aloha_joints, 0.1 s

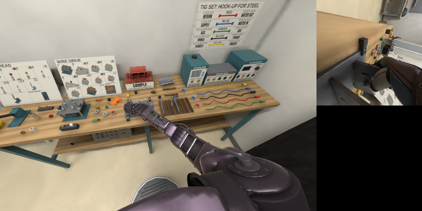R joints 35 8 -41 65 26 -29 -74, 647 3 47, 84 -18 -52, 13 98 -13, 2, tips 12 32 104, 20 46 105, 5 47 105, -8 36 47, -18 35 42. Torso joints 781. Base. Head -19 50. Camera 125 -26 638, 61 -21 -77, -33 -94 0
[0.614, 0.142, -0.716, 1.141, 0.452, -0.508, -1.295, 0.02, 0.012, 0.032, 0.104, 0.020, 0.046, 0.105, 0.005, 0.047, 0.105, -0.008, 0.036, 0.047, -0.018, 0.035, 0.042, 0.781, 0.000, 0.000, 0.000, -0.333, 0.874]

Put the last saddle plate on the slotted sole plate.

[0.606, 0.188, -0.742, 1.139, 0.597, -0.398, -1.325, 0.00, 0.012, 0.043, 0.100, 0.019, 0.039, 0.103, 0.005, 0.040, 0.102, -0.008, 0.035, 0.047, -0.018, 0.035, 0.042, 0.781, 0.000, 0.000, 0.000, -0.333, 0.874]
